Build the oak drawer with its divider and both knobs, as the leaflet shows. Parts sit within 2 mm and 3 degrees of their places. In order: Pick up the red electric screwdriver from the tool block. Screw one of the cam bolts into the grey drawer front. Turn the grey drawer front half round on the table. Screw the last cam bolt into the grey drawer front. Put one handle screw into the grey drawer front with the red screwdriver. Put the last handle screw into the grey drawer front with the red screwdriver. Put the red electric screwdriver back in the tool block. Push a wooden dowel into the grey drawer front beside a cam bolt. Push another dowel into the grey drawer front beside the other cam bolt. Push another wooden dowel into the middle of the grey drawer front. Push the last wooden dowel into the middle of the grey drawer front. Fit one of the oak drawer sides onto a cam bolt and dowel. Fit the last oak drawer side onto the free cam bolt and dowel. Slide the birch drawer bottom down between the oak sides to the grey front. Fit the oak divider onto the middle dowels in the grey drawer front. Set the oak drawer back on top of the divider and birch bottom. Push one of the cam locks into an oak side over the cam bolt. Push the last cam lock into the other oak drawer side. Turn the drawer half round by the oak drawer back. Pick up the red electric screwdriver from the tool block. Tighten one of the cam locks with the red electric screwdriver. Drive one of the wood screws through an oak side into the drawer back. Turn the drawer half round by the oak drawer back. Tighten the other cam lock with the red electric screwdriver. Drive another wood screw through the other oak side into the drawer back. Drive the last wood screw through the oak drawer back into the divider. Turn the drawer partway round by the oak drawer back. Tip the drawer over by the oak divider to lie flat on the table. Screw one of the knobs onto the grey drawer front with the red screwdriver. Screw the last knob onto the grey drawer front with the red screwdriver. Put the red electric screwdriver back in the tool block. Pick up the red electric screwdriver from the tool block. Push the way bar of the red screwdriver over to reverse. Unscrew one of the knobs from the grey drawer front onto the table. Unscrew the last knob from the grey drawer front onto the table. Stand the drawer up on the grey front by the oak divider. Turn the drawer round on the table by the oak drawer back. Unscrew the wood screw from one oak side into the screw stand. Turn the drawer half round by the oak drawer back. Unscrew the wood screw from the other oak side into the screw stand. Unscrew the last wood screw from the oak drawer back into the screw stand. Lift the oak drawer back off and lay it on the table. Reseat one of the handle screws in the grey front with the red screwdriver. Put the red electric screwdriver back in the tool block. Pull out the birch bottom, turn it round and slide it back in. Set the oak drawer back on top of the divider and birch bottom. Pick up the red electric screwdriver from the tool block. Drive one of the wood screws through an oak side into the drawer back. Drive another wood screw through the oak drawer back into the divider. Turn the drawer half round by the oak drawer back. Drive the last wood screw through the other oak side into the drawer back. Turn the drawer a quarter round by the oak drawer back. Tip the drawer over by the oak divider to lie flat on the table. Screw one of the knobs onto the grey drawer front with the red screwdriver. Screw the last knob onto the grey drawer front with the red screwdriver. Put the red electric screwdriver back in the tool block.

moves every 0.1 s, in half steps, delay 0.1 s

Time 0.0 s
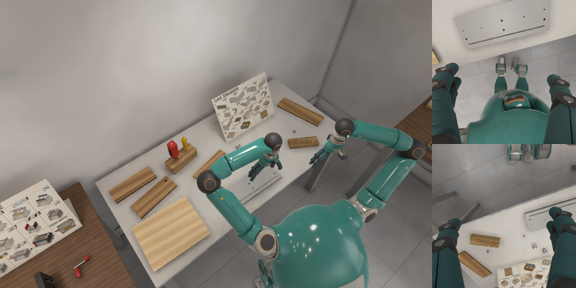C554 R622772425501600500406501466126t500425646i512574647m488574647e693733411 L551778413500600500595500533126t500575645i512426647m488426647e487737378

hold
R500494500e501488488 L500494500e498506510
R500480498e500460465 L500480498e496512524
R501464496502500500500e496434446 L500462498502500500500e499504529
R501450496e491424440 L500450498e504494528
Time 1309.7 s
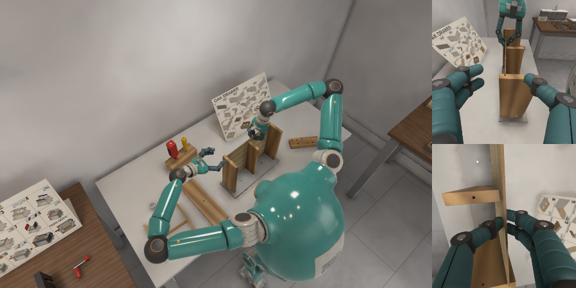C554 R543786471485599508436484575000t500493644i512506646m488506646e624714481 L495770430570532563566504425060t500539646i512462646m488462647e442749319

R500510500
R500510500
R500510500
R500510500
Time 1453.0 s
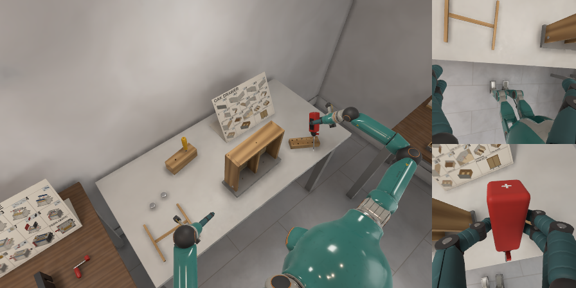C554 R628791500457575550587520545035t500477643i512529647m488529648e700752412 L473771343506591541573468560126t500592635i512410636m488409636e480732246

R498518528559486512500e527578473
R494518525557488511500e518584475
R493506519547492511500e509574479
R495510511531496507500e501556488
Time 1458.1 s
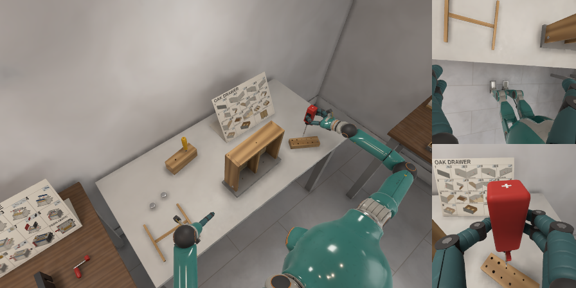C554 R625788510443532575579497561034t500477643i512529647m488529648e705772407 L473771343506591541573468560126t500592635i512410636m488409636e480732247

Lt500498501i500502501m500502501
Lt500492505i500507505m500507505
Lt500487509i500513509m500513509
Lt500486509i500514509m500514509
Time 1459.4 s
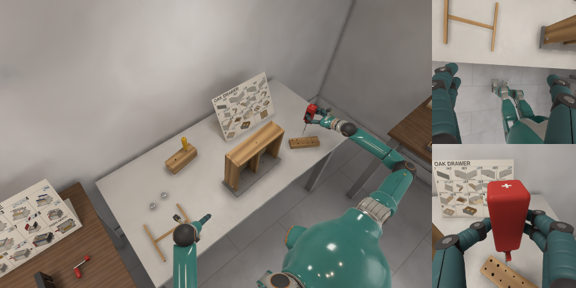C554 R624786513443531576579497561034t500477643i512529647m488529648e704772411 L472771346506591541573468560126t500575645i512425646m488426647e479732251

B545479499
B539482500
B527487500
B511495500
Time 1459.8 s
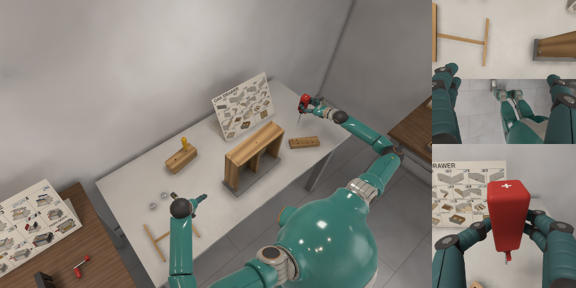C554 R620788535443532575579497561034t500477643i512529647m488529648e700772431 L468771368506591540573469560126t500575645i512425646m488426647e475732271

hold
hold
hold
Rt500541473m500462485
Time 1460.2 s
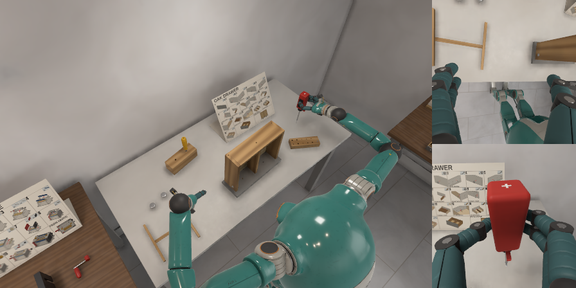C554 R620787537443532576579497561034t500477643i512529647m488529648e699772434 L467771370506591541573468560126t500575645i512425646m488426647e474732274

hold
hold
hold
hold
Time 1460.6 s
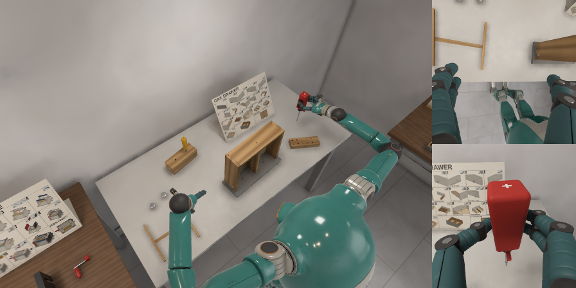C554 R620788537443532575579497561034t500478643i512529647m488529648e699772434 L467771371506591540573469560126t500575645i512425646m488426647e474732274

hold
R494486501498500501500 L508500510500508502500t500496500i500505500m500504500
R485468501495498503500 L517498523497516503500t500490501i500510501m500509501
R469440503491494504500 L530498546494532507500t500491503i500507502m500506502
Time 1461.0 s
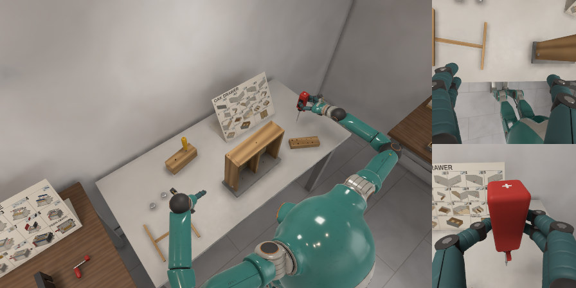C554 R619787537443532575579498561034t500478643i512529647m488529648e699772434 L468771371506591540575469559126t500574645i512427646m488427647e473733275

R455422506486492505500 L542498565491546510500t500499500i500502500m500501500
R441406505486490507500 L552498578491552512500t500499499i500503499m500502499
R435404497486486507500 L555498581491554514500t500500498m500501498
R430404490486482507500 L559496582491556514500t500498499i500503499m500502499e482520640
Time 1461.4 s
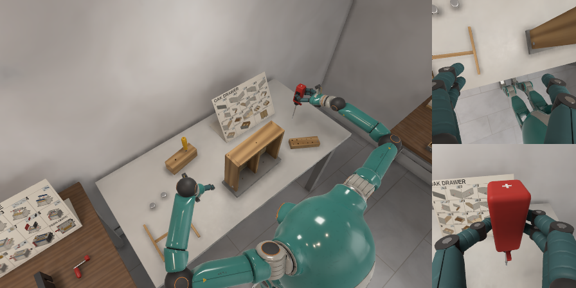C554 R610772538437536569576506565034t500478643i512529648m488529648e694761440 L476771384511594532591477535117t500567647i512434647m488433648e463743295

R428410483486480507500 L559496582491558514500t500498501i500503501m500502501e497508635
R423414478488478507500 L559498582491558514500t500484502i500513502m500513502e510498632
R420416473492474506500 L559498582491556512500t500499500i500500501m500502500e522482618
R419420467494472507500 L559498582491556512500t500493501i500505501m500505501e532464608
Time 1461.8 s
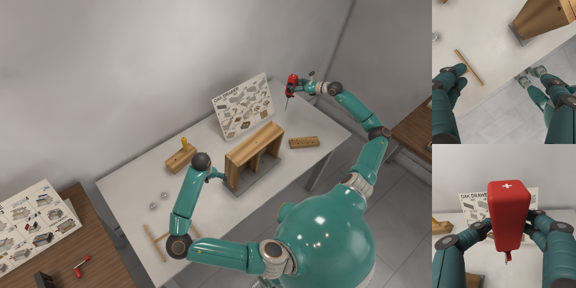C554 R595753534427539555565517574034t500478643i512529648m488529648e683758449 L489770401512597520599489495106t500562647i512440647m488437648e462746325

R421420461494470507500 L559496580491556514500t500507498i500494498m500495498e543458605
R421426453495468505500 L559498580491556514500i500496499m500497499e552456601
R422428449499466506500 L557496579491556512500i500495499e561454592
R422434441501464506500 L554498576491554512500e566460585
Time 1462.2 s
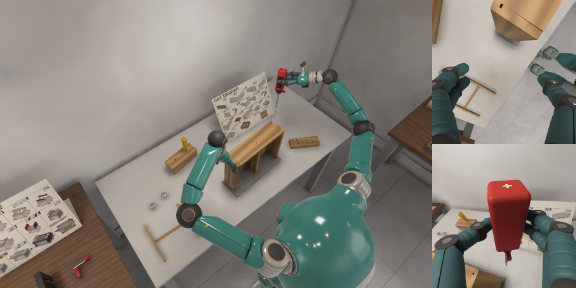C554 R580739527416539538549523584034t500478642i512529648m488529648e667756458 L500770416508599509591496459103t500561647i512441647m488439647e471737348

R423438433501462506500 L550496569493548511500e568468578
R429442426503460507500 L538496550496536509500e555474554
R432450420504458507500 L522498530499522506500e534482529
R438456414507456506500 L509500512e514492511
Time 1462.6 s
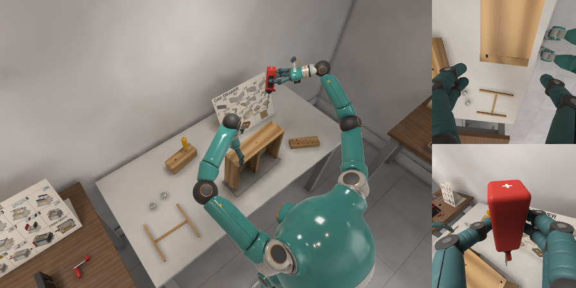C554 R561724511407534510519524595034t500478642i512529648m488529648e652753463 L512769432501600500568499427109t500564645i512437647m488438647e485730365

R442460406511454507500 L501502502500502500500
R453468403513454507500 L500500498
R462472399513452507500
R471478397515452508500
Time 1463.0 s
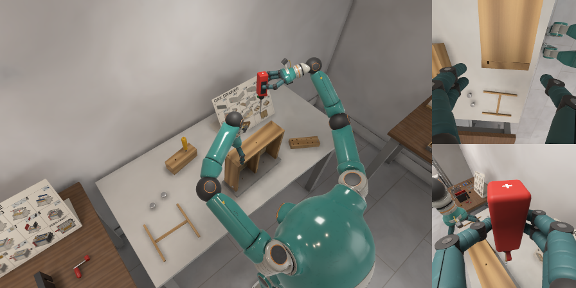C554 R550716494406531484490518598034t500478642i512529648m488529648e639751464 L513769434500600499565500424109t500564645i512437647m488437647e487729366

R478486394517452508500
R485498396517454508500
R491514406517458508500
R497542434513470505500
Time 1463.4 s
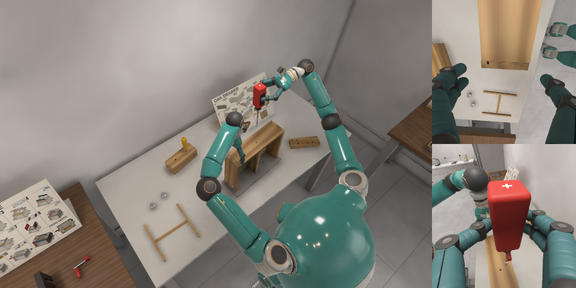C554 R544713471415530456455505589034t500478642i512529648m488529648e630752464 L513769434500600500565500424109t500564645i512437647m488437647e487729366

R500562463507482504500
R501560486
R500544498
R500522500
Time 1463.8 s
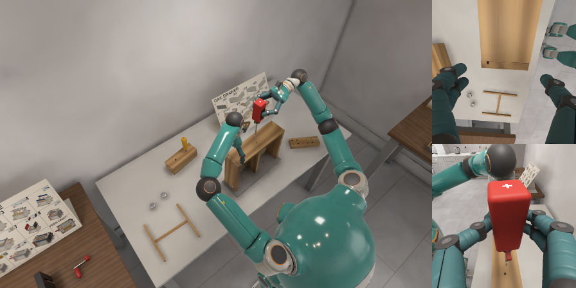C554 R543724458424531443439497579034t500478642i512529648m488529648e630761464 L513769434500600500565500424109t500564645i512437647m488437647e487729366

hold
hold
hold
L503510503t500497500i500503500m500502500
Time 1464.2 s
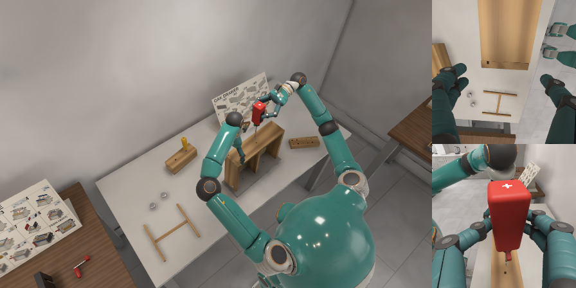C554 R543727458424531443439497579034t500478642i512529648m488529648e631763464 L513769434500600500565500424109t500564645i512437647m488437647e487729366

L507520504500502500500t500491501i500505501m500505501
L511534507t500498500i500502500m500502500
L513544507502502500500t500492501i500505501m500506501
L511544505t500503500i500499500m500499500
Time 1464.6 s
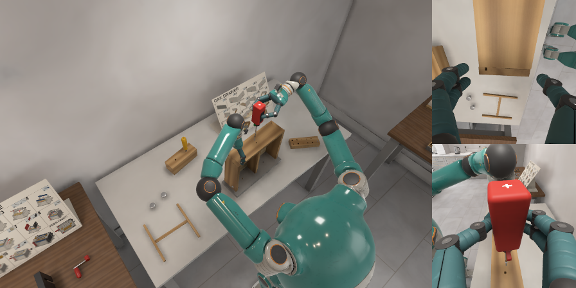C554 R543727458424531443439497579034t500478642i512529648m488529648e631763464 L515773435500600500565500424101t500559646i512441647m488440647e487731367

L508534502t500493501i500506501m500506501
L504524501t500504499i500498499m500498499
L502516500
hold
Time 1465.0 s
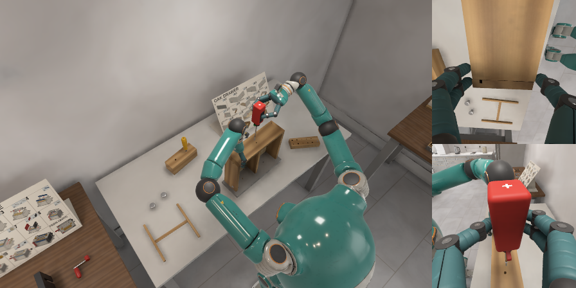C554 R543727458424531443439497579034t500478642i512529648m488529648e631763464 L516781435500600500564500423095t500556646i512444648m488444648e486735368

L500502500
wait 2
Lt500490500i500508500m500508500
Lt500486500i500512500m500512500
Li500512500m500512500
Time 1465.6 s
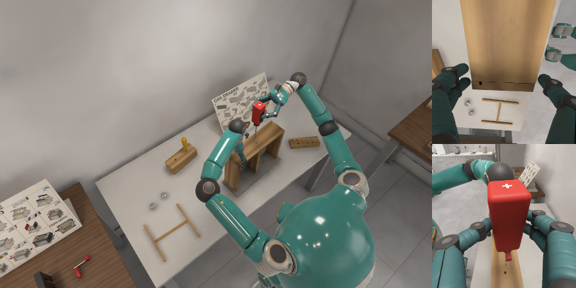C554 R543727458424531443439497579034t500478642i512529648m488529648e631763464 L517782436500600500564500423100t500559645i512442647m488442647e486735368

Lt500503500i500500501m500501500
Lt500484501i500513501m500514501
Lt500463497i500529499m500529499
Lt500448489i500540494m500541495
Lt500449488
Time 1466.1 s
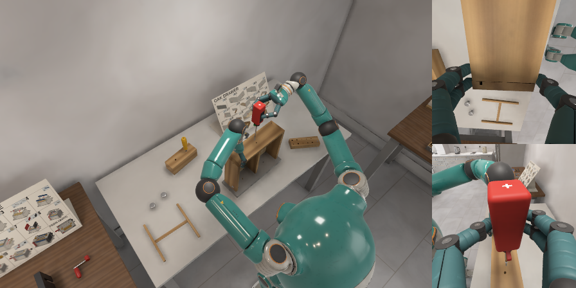C554 R543727458424531443439497579034t500478642i512529648m488529648e631763464 L516782436500600500564500423090t500554646i512448647m488447647e486735368

Lt500447486i500542493m500542493
Lt500448486m500542493
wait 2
R508508502
R515516506
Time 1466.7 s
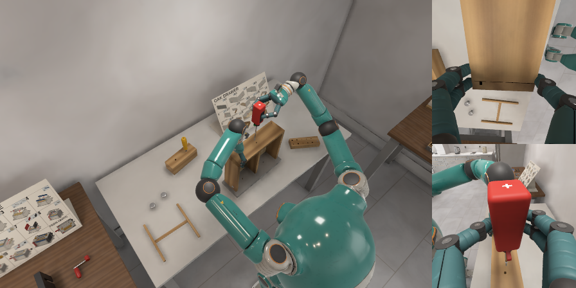C554 R543727458424531443439497579034t500478642i512529648m488529648e631763464 L517782436500600500564500424088t500553646i512448647m488448647e486735368

R517520506
R516518504
R508512502
hold
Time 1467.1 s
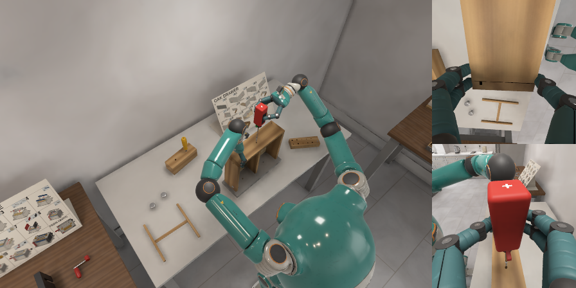C554 R546731459424531443439497579034t500478642i512529648m488529648e635767464 L517782436500600500564500424088t500553646i512448647m488448647e486735368

R500498500
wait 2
R500502500
R500506500
R500510500
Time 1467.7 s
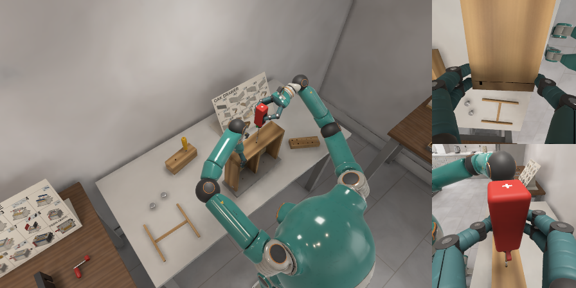C554 R547731459424531443439497579034t500478642i512529648m488529648e635767464 L517782436500600500564500423088t500553646i512448647m488448647e486735368

R500510498
R500508498
R500508500
R500510502
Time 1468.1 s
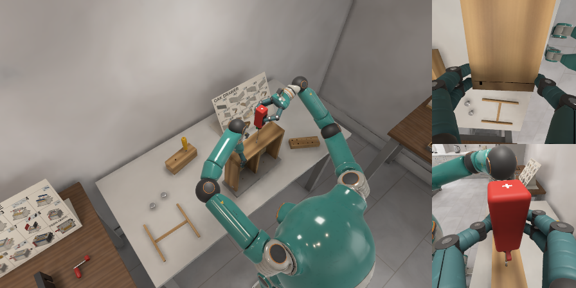C554 R547734459424531443439497579034t500478642i512529648m488529648e636769464 L517782436500600500564500423088t500553646i512448647m488448647e486735368

R500512500
R502510500
R502510500
R500508500
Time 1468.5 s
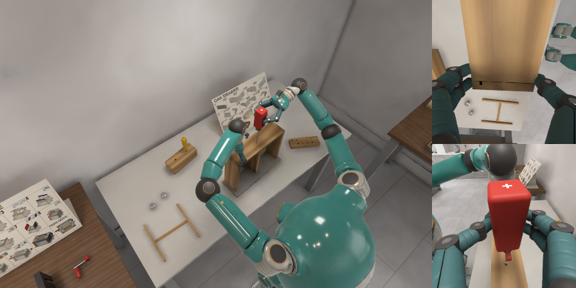C554 R547736459424531443439497579034t500478642i512529648m488529648e636770464 L517782436500600500564500423088t500553646i512448647m488448647e486735368

R500508500
hold
R500498500
hold
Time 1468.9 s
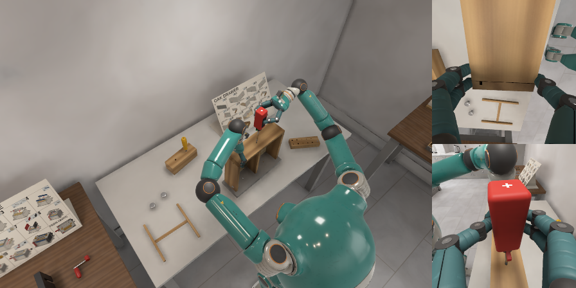C554 R547737459424530443439496579034t500478642i512529648m488529648e637771464 L517782436500600500564500423088t500553646i512448647m488448647e486735368

hold
hold
hold
Rt500541472
R500502500
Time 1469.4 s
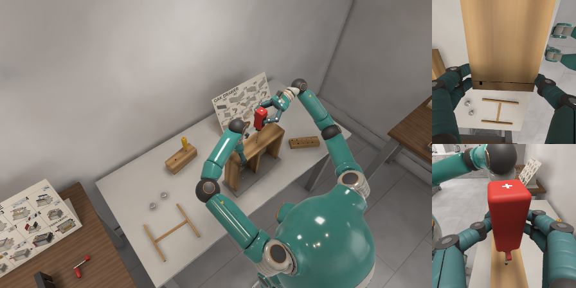C554 R547737459424531443439497579034t500478642i512529648m488530648e637771464 L517782436500600500564500423088t500553646i512448647m488448647e486735368

R500506500
R500512500
R500518500
R500522500
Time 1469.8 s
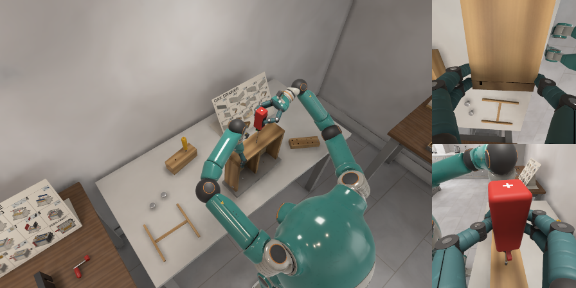C554 R547737459424530443439496579034t500479642i512530648m488530648e637771463 L517782435500600500564500423088t500553646i512448647m488448647e486735368

R498526501
R497530503t500537480i500459482m500459481
R495530503
R495530503
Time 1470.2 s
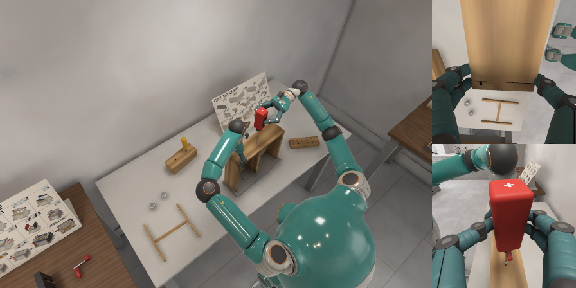C554 R547737459423529443439495579034t500479642i512530648m488530648e637772463 L517782435500600500564500423088t500553646i512448647m488448647e486735368

R495530503
hold
R495530503
hold
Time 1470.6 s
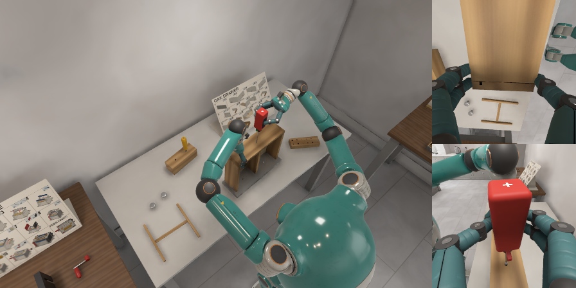C554 R547738459423529443439495579034t500478642i512530647m488530648e638773463 L517782435500600500564500423088t500553646i512448647m488448647e486735368

R495530505
hold
hold
hold
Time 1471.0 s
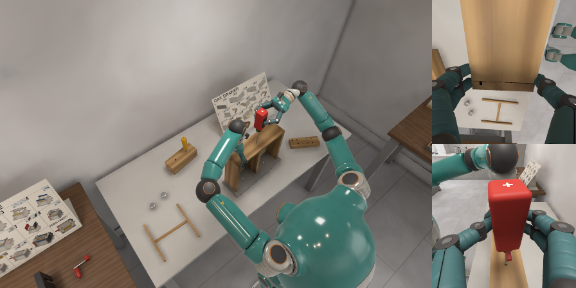C554 R547738459423529443439495579034t500478642i512530647m488530648e638773463 L517782435500600500564500423088t500553646i512448647m488448647e486735368

R495530503
hold
hold
R497530505
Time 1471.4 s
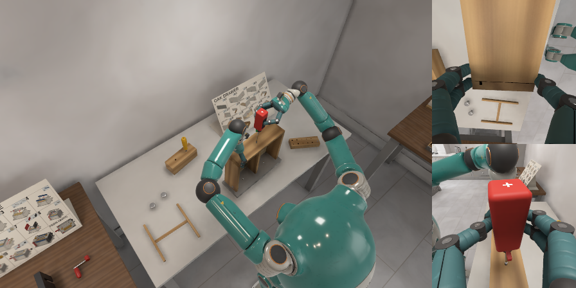C554 R547739459423529442439495579034t500478642i512530647m488530648e638773463 L517782435500600500564500423088t500553646i512448647m488448647e486735368

hold
R495530503
R495530503
hold
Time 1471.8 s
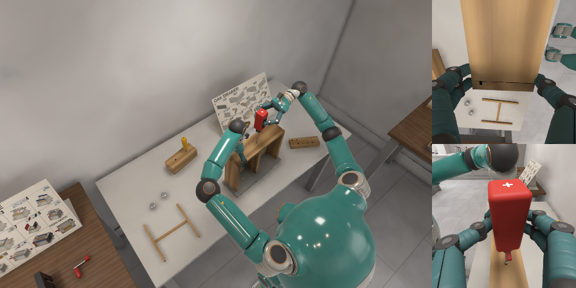C554 R547739458423529442439495579034t500478642i512530647m488530648e638774463 L517782435500600500564500423088t500553646i512448647m488448647e486735368

R495530505
R495530505
R495530503
R495532503
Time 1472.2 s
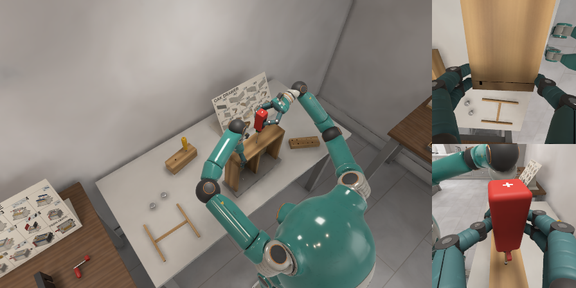C554 R547739459424529442439495579034t500478642i512530647m488530648e638774463 L517782435500600500564500423088t500553646i512448647m488448647e486735368

hold
hold
R497530505
R497530505
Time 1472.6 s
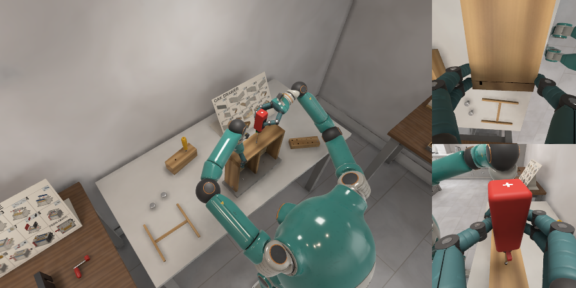C554 R547740458424529442439495579034t500478642i512530647m488530648e638774463 L517782435500600500564500423088t500553646i512448647m488448647e486735368

R495532505
hold
hold
hold
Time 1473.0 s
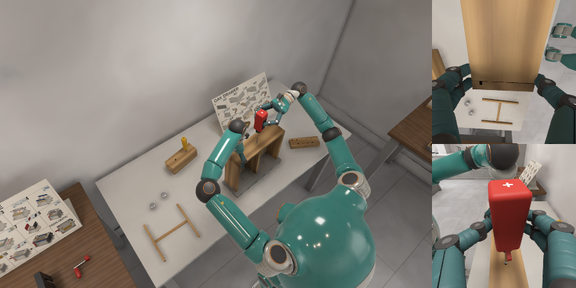C554 R547740459424529442439495579034t500478642i512530647m488530648e638774463 L517782435500600500564500423088t500553646i512448647m488448647e486735368

hold
hold
hold
R497530503
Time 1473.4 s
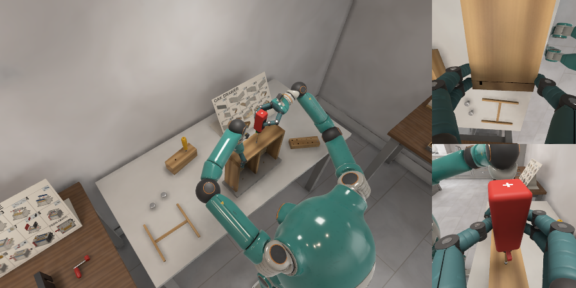C554 R547741459424529442438495579034t500478642i512530647m488530648e638774463 L517782435500600500564500423088t500553646i512448647m488448647e486735368

R497530503
R497532505
R495532505
hold
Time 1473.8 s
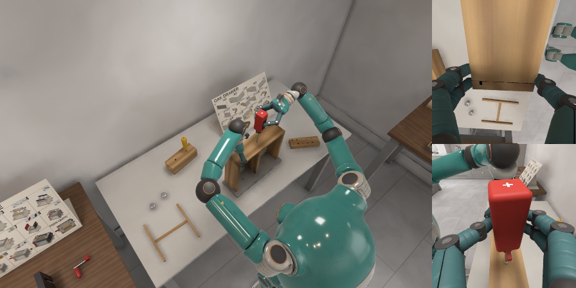C554 R547741459424529442438495579034t500478642i512530647m488530648e638775463 L517782435500600500564500423088t500553646i512448647m488448647e486735368

hold
hold
hold
hold
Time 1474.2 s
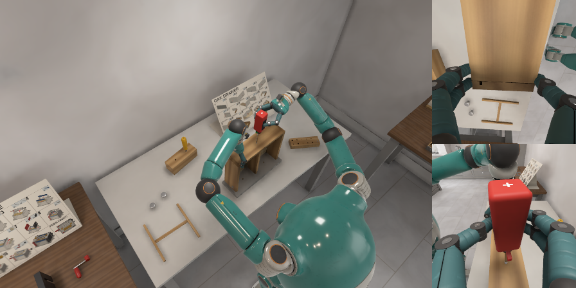C554 R547741458424529442438495579034t500478642i512530647m488530648e638775463 L517782435500600500564500423088t500553646i512448647m488448647e486735368

hold
R497528503
R497530503
R497530505
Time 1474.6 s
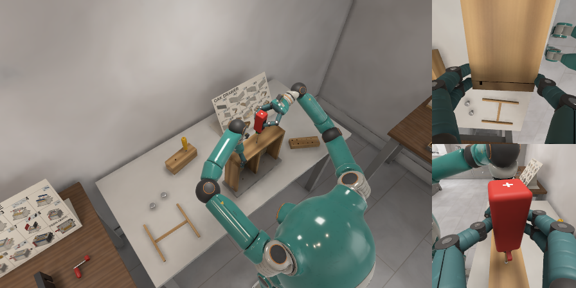C554 R547742458424529442438495579034t500478642i512530647m488530648e638775463 L517782435500600500564501423088t500553646i512448647m488448647e486735368

R495532505
hold
hold
R495534505
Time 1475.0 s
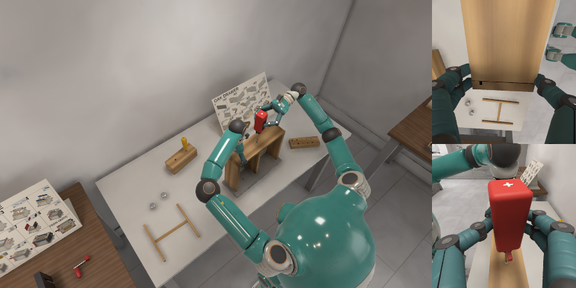C554 R547742458424529441438495578034t500479642i512530648m488530648e638775463 L517782435500600501564501423088t500552646i512448647m488448647e486735368

hold
hold
R494522507
R494506507
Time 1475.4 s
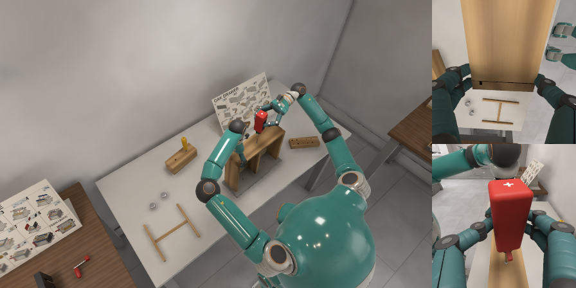C554 R547742458425529441437495578034t500479642i512530648m488530648e638775463 L517782435500600501564501423088t500552646i512448647m488448647e486735368

R495486505
R497464503
R500454502
R502464500t500540477i500462483m500462483
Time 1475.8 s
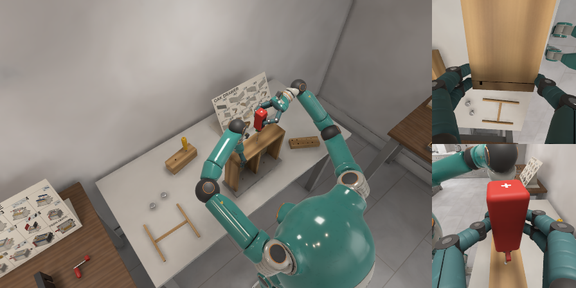C554 R547737459424531442438497579035t500477643i512529647m488529647e636772464 L517782435500600500564501423088t500553646i512448647m488448647e486735368

R500482500
hold
hold
hold
hold
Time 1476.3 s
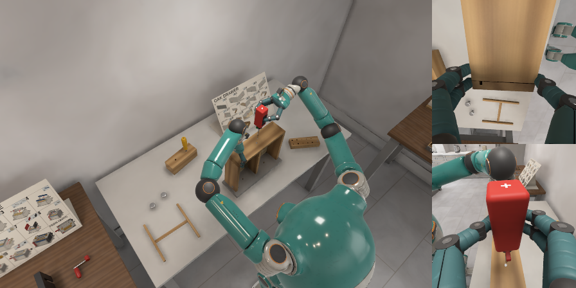C554 R547733459424531443439497579035t500477643i512529647m488529647e635768464 L517782435500600501564501423088t500553646i512448647m488448647e486735368

hold
R500504502
R500506502
hold
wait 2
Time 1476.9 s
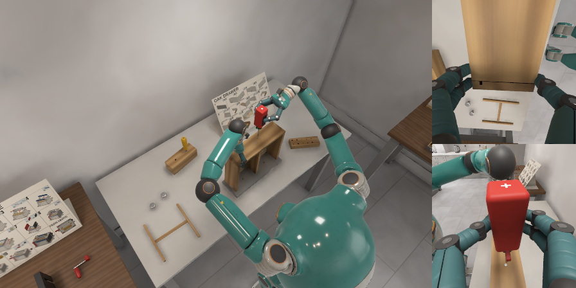C554 R547734459424531443439497579035t500477643i512529647m488529647e636769464 L517782436500600501564501423088t500553645i512448647m488448647e486735368

Lt500473498i500522499m500522499
Lt500501500i500500501m500500501
Lt500501500i500498500m500499500
Lt500501500i500497500m500498500
Lt500502500i500496500m500497500
Lt500508500i500492500m500493500
Rt500540476i500462484m500462484 Lt500511500i500491500m500490500
